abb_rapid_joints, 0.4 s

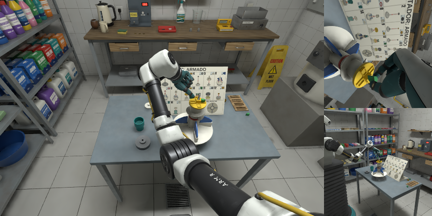R joints 50 -6 72 -47 -102 -21, 555 -319 303, -43 -62 -66, 90 -26 -34, 1, tips 16 34 125, 16 56 126, 7 45 63, -10 43 56, -22 42 51. Torso joints 348. Base. Head -18 42. Camera 90 -28 733, 68 -23 -70, -31 -95 1
MoveAbsJ [49.6,-6.0,72.2,-47.2,-101.8,-20.5], vmax, fine, tool0;
g_MoveTo 1.5;
Set_thumb [16.3,33.9,124.6];
Set_index [16.0,55.7,125.8];
Set_middle [6.6,44.9,63.2];
Set_ring [-10.4,42.7,56.2];
Set_little [-21.9,41.6,51.0];
Set_torso [347.9];
Set_base [0.0,0.0,0.0];
Set_head [-17.9,42.1];

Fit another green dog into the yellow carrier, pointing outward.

MoveAbsJ [48.0,-5.3,71.1,-46.4,-99.3,-19.4], vmax, fine, tool0;
g_MoveTo 0.5;
Set_thumb [18.1,46.2,121.1];
Set_index [18.1,43.5,121.9];
Set_middle [6.6,44.9,63.0];
Set_ring [-10.6,43.0,56.0];
Set_little [-21.5,41.6,51.1];
Set_base [0.0,0.1,0.0];
